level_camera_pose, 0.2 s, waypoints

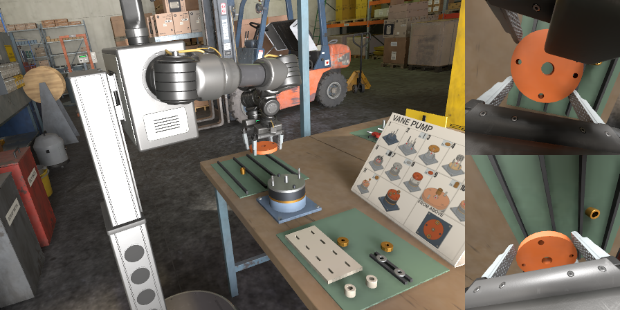R 99 494 1285, -7 98 19, -94 0 -35, 110. L 70 493 1360, 8 98 -18, -93 0 -38, 110. Base. Camera 575, -4 37 93, 99 11 0
R525623571493598519406500465110 L517623590508598482407500462110 B500500500

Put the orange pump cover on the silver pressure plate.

R525617564491597523406500465109 L520617577509597477407500464110
